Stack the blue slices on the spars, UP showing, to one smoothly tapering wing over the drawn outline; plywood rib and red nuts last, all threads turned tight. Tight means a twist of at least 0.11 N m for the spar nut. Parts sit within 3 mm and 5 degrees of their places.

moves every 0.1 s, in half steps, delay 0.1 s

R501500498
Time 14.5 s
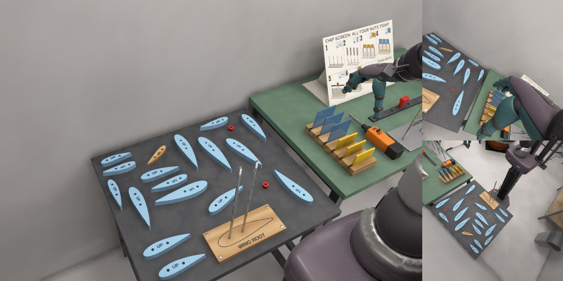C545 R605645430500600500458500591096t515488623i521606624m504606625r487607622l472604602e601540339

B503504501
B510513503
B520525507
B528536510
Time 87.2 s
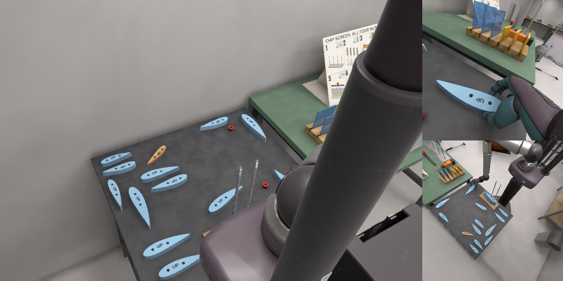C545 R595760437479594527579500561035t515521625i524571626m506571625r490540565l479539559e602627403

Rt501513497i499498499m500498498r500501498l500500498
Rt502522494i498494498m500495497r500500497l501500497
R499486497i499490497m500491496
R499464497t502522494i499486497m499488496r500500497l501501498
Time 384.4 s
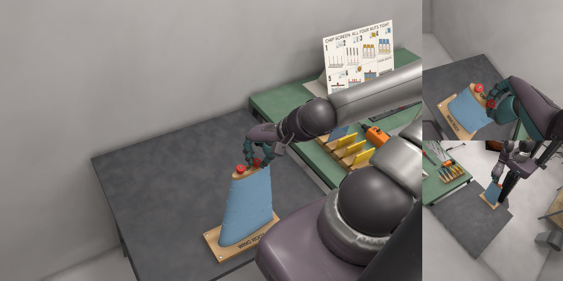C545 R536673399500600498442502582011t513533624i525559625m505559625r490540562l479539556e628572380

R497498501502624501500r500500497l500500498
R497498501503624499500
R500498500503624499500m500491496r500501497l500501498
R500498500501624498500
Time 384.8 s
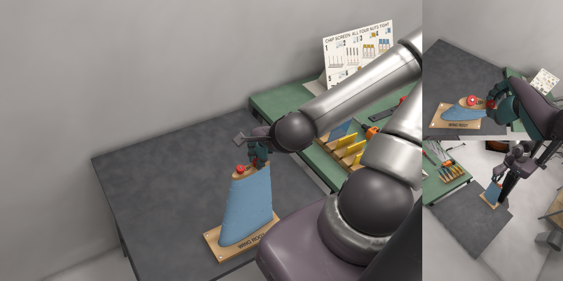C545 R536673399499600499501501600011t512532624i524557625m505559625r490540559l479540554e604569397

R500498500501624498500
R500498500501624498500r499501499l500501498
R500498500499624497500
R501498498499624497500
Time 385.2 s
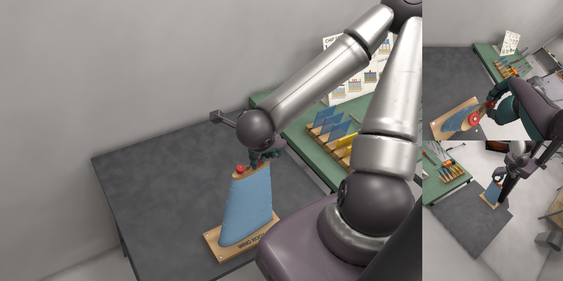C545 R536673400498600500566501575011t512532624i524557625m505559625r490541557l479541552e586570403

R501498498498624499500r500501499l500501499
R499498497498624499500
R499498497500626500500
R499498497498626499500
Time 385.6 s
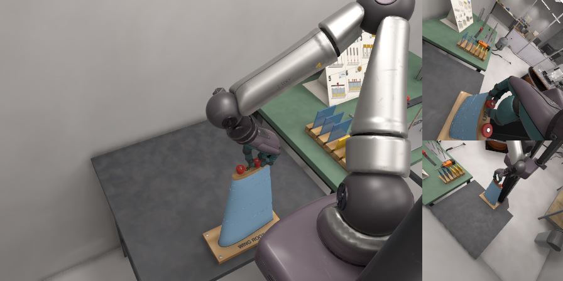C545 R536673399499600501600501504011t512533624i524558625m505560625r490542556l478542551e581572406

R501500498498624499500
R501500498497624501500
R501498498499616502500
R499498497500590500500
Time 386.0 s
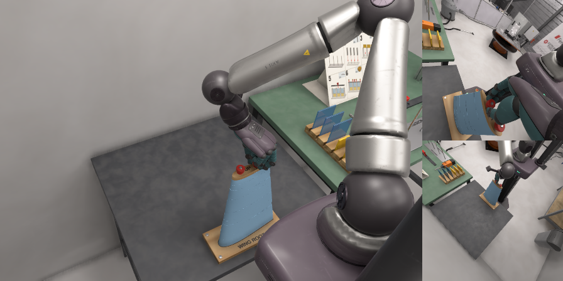C545 R536673399500600501583501444011t512533624i524558625m506560625r490542556l478542550e585573406

R498498499500558500500
hold
Rt504514496i498492497m500493497r500501499
Rt504516495i498491497m500492497
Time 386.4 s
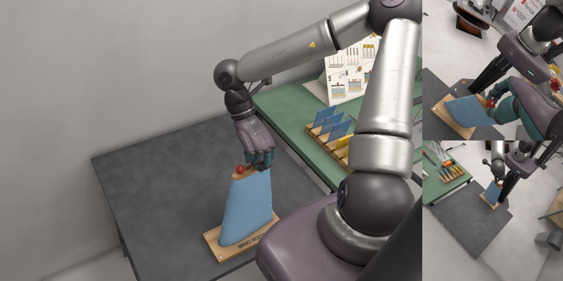C545 R536673399501600501560500420011t513533624i525559626m506560625r490542556l478542550e588573405

Rt504518494i497490496m500491496
Rt504520493i497488496m500490495
hold
R501498498499514502500
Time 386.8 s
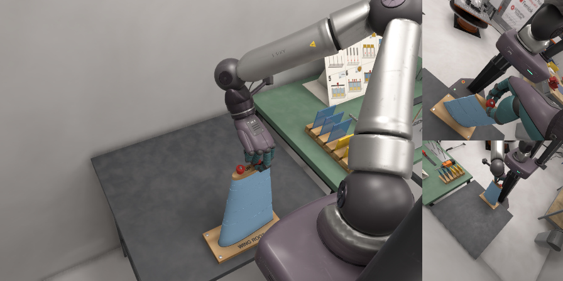C545 R536673399501600501560500420011t513533624i525559626m506560625r490543555l478542550e588573405

R501498498499536502500
R501498498499558502500
R501498498501568503500e546500488
R501498498501570503500t503514496i498492497m500493497e564514492
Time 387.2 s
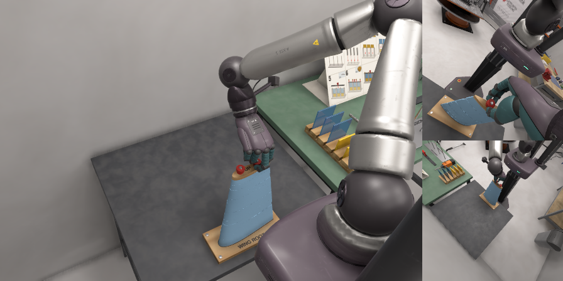C545 R536673399501600501536501407011t513533624i525559626m506560625r490543555l478542550e592572404

R501498498501570503500e579532497
R501500498499570502500t504515495i497491497m500492497e588542496
R501498498499572502500t506517494m500491496e592546491
R499498497499572502500t507519493i497490496m499489495e592548484
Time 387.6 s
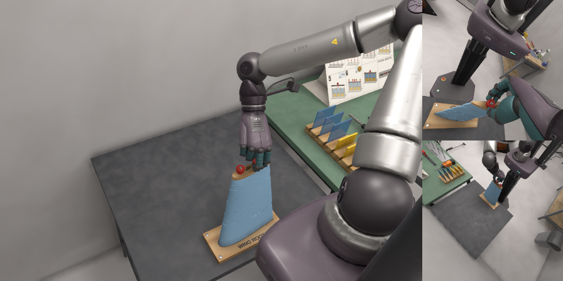C545 R537673399501600501502501400012t511533624i525558626m506561626r490543555l478542550e606578403

R499498497502572501500t508520493i497489496e591548480
R499498497502562501500e579542478
R498498499501546503500t510520493i497490496e557532481
R496498499501534503500e541522484
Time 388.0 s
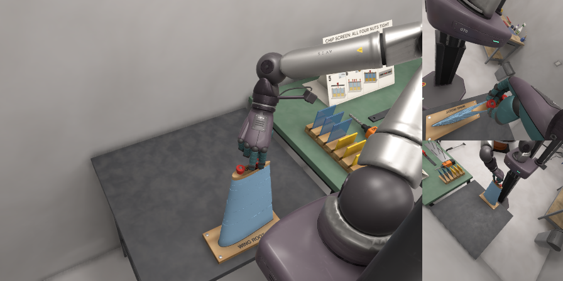C545 R537673399501600501464501407011t509534623i525557625m505561626r490543555l478542550e619585400

R499500497500494500500e492496504
Rt512520493
hold
hold
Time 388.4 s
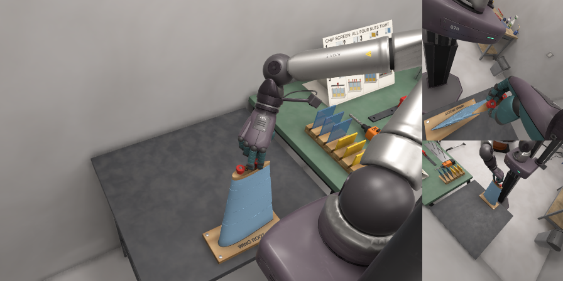C545 R537673399501600501463501407011t509534623i524557625m505561625r490543555l478542550e619585400

Rt513520493m500488495
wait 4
Rt511517495i498492497m500490496
R501498498t504506499i499497499m500496499e504506501
R499498497t500499500i500501500m500501500e508512503
Rt500497500i500503500m500503500e508512503
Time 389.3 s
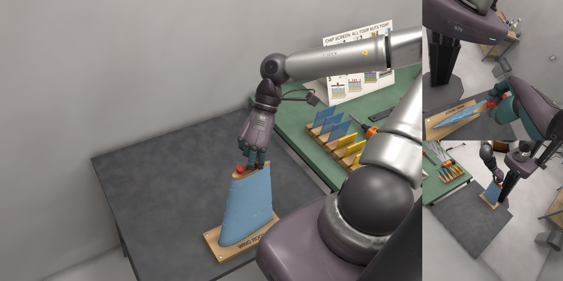C545 R537673399501600501464501407012t510533624i525558625m505561626r490543555l478542550e619586400

R499498497t500495500i500505500m500505500
Rt503485500i500516500m500515500r500499502l500499501
Rt504480500i501525499m500519500r500498506l501498505
Rt504484500i499519499m501515499r500499505l500498504
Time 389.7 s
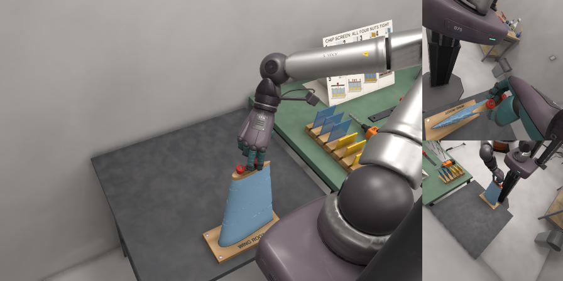C545 R537673399501600501464501407032t511523624i525569626m505572626r490542556l478541551e619587401

Rt503492500i498509499r500499507l501498506
Ri498500500
Rr500499504l501500504
Rr500500502l500500502
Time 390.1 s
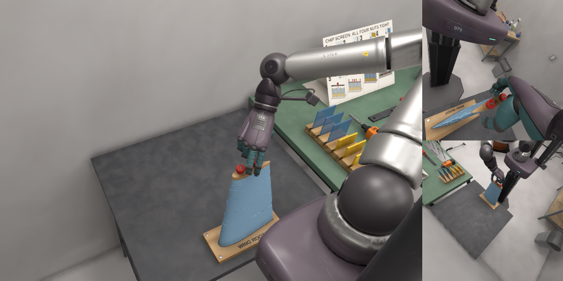C545 R537673399501600501464501407057t514511624i524583625m506583625r490541564l479539557e619587401

hold
R501492498r500500501l500500501e504504499
R501484498e509508499
R501470498e511502493
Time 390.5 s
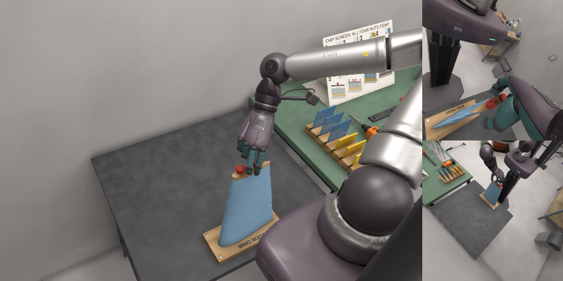C545 R537672399501600501464501407056t515511624i524582625m506583625r490540566l479539559e620587401

R501456498
R496426505e507486485
R489398515e507494492
R483380526e504514506
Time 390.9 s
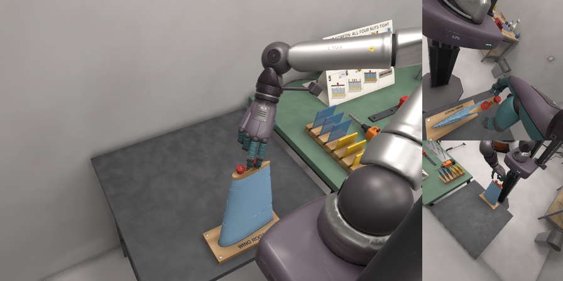C545 R536659401501600501464501407056t515511624i524582625m506583625r490540566l479539560e622586398

R481382532e494510511
R485408527e489502509
R489438515
R494468504
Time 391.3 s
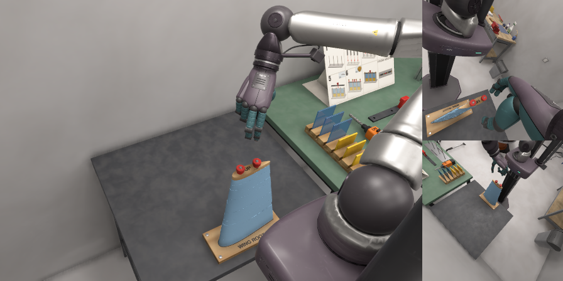C545 R533645405501600501463501407056t515511624i523582625m506583625r490540566l479539560e621586400

hold
hold
R501498498
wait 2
R494522487500490500500t500511500i500489500m500490500
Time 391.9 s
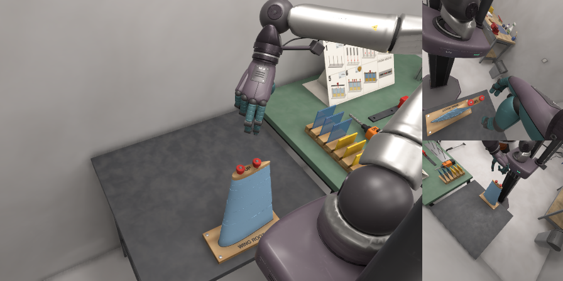C545 R533643405501600501464501407056t515511624i523582625m506583625r490540566l479539560e620586400

R486546474500480500500t500512500i500488500m500488500
R480564466500472500500t500512500i500489500m500488500
R477568461500470500500t501504500i500499500m500499500
R479570461499470502500t500501500i500498500m500498500
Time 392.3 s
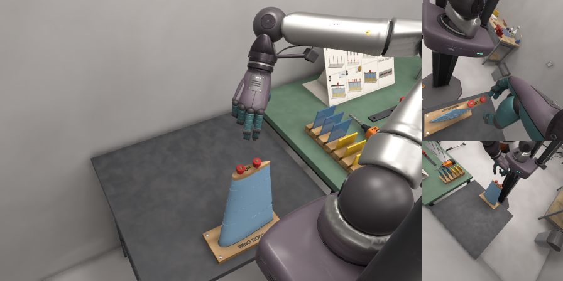C545 R531650402501600501474501403033t515523624i524570625m506571625r490540566l479539560e616589404

R480570459499470502500t501503500i500498500m500498500
R479570461499470502500t501511497i499493499m500493498r500500497l500500498e462538538
R479568463499472502500t500503500i500499500m500499500r499500500l501500500e458544538
R484564473500480500500t500498501r500500501
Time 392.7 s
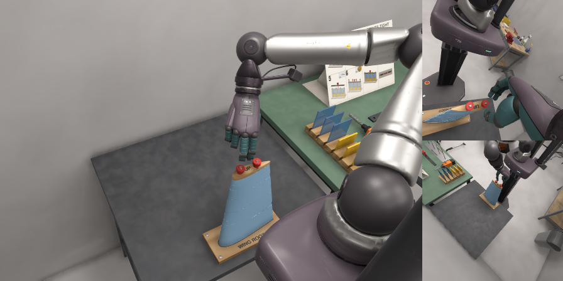C545 R527662396500600500491500400023t516529623i523567625m506567624r490540565l479539559e610596411

R492556485500490500500i501503501l500500501
R500542494
R501528496t500499500
hold
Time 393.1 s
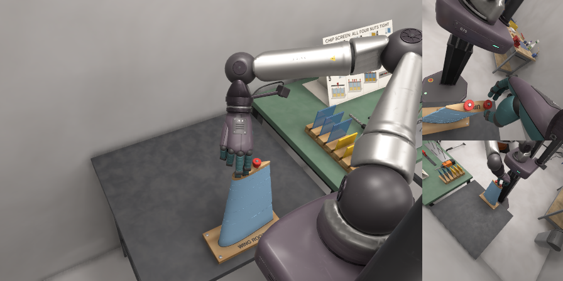C545 R525672393500600500498500400030t515525625i524569626m506569625r490540566l479539560e607600413

hold
hold
hold
R503500499t500506500i500494500m500496500
hold
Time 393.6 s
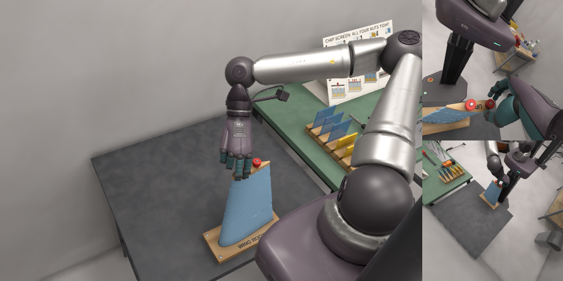C545 R525673393500600500498500400025t515527625i524567626m506567625r490540566l479539560e607600414

Rt500506500i500494500m500496500
Rt500505500i500494500m500496501
Rt500505500i500494500m500496501
Rt500500499i500496500m500495500
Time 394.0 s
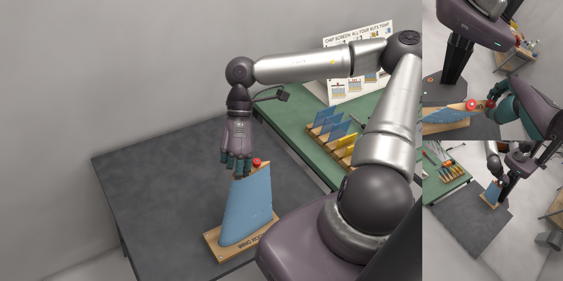C545 R525673393500600500498500400016t515531625i525561626m506562626r490540566l479539560e607600414

Rt500499499i499499499m500494499
Ri499500499m500494499
Rt501510498i499494498m500497498r500500499
Rt501517496i499490498m500495498r500500497l501500497
Rt501519495i498489497m499495497
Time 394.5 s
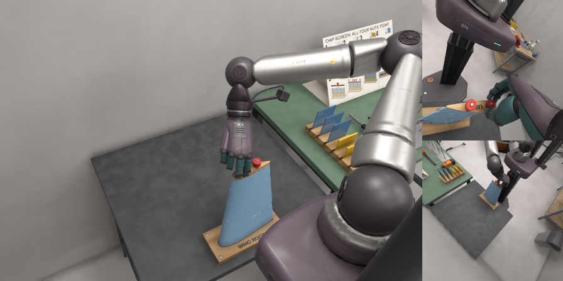C545 R525673393500600500498500400014t515531624i524560626m506560625r490540565l479539559e607600414

Rt501517495i498490497m499494497r500500497
Rm499493497r500500497l501500497
Rm500493497r500500497
Rr500500497
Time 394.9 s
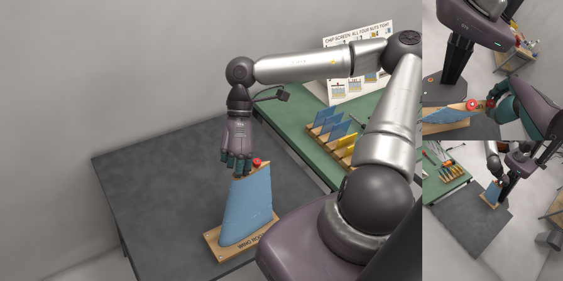C545 R526673393500600500498500400012t514532624i525559626m506560625r491540561l480539555e607600414

Rt502516495r500500497l500500498
hold
Rr500501497l500501498
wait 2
R501498498500524500500r499501499l500501499
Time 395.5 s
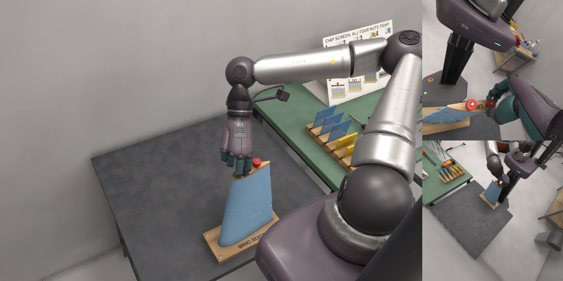C545 R526673393500600500498500400013t515532624i525559626m506560625r491541557l479540552e607600414

R501498498500546500500
R503498499500564500500
R501498498499570502500t504518494i497490496m500492496r500501499l500501499
R501498498501572503500t506520494i497489496m500491496
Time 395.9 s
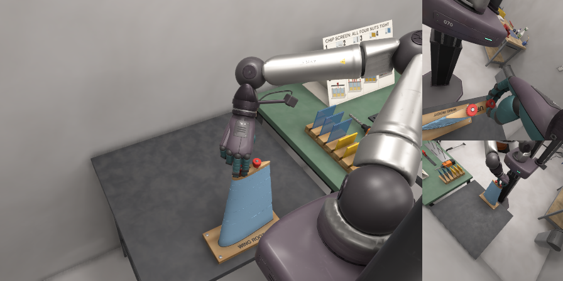C545 R526673393500600500463500407012t510533624i524559626m506561625r490542556l478542551e614597409

R501498498502572501500t508522493i497488496m499489495r500502499e558476454
R501498498500572500500t510522493
R501498498500570500500m499488495
R501500496499558502500t512521492i497487495m500490495
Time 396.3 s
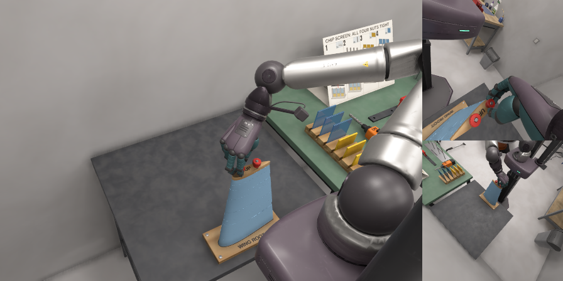C545 R526673393501600500429500430011t511533624i525558626m506560625r490543556l478542551e623593401

R501498496501542503500
R501500498501530503500
R500498500500526500500
R498498499500524500500
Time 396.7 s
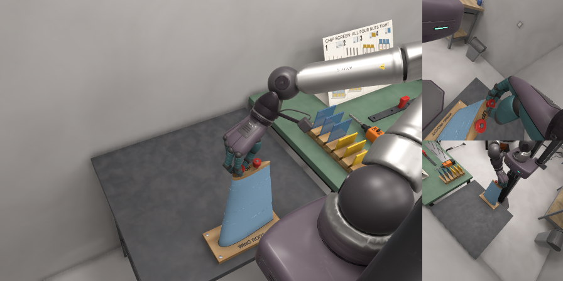C545 R526673393500600500418500443011t512534624i525557625m506561625r490543556l478542551e626588396

R498498499500524500500t511521493i496489496
R498498499502524501500
R498498499502526501500
R500500500500498500500t512522492m499488495
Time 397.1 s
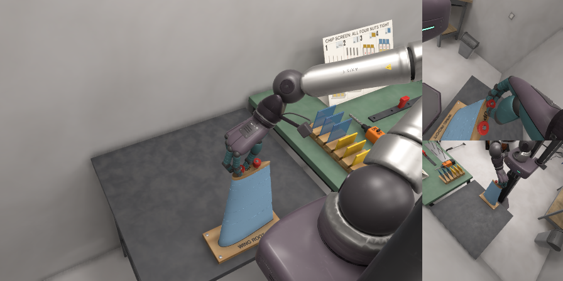C545 R526673393500600500410500456011t511533624i525557625m506562625r490543556l478542551e627584393

R500500500
hold
Rt514522492i497490496
hold
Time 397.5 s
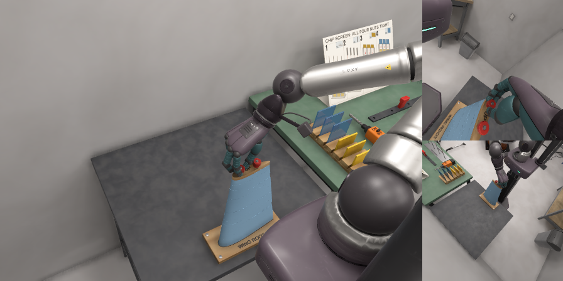C545 R526673393500600500413500450011t512533624i525557626m505561625r490543556l478542551e627586394

Rt511518494i498492497m500490496
Rt504507499i499497499m500496499
R498498499t499499500i500501500m500501500
Rt500497500i500503500m500503500
Rt500496500i500505500m500505500
Rt502485499i499518499m500515499r500499502l500499501
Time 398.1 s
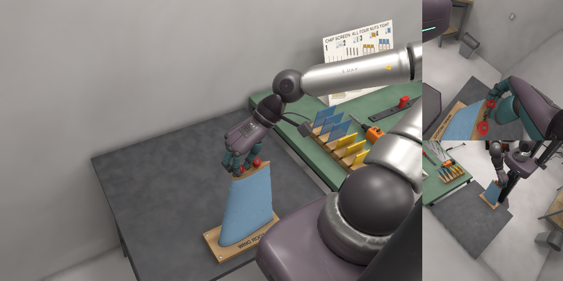C545 R526673393500600500413500450020t511529624i525562626m505566625r490543556l478542551e627586394

Rt503479500i500523499m500519500r500498506l501498505
Rt503484500i499521499m501514500r500498504l500498504
Rt502492500i499509500r500499507l500498506
Rt502493500r500499505l500499504
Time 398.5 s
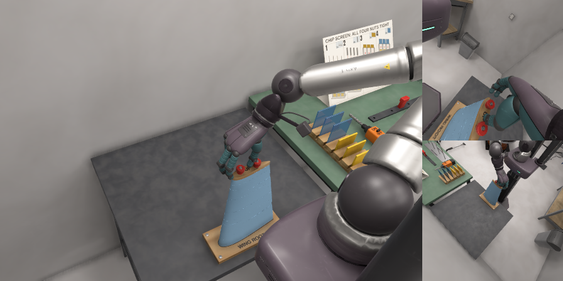C545 R525673393500600500413500450051t513517624i524584625m506582625r490541561l478539555e627586394

Rt502492500l501500504
Rt503491500i500499500l501500502
Rt503490500r500500501
Rt503489500
Rt503488500
Rt503487500
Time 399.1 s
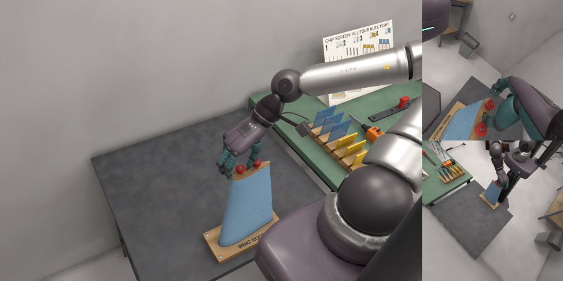C545 R525673393500600500413500450052t514515624i524583625m506582625r490540566l479539559e627586394

Rt504487501
R507494498t504486501
R509484499t504486500
R509470499t504486500
R506456500t502486499
R499428510e516500484
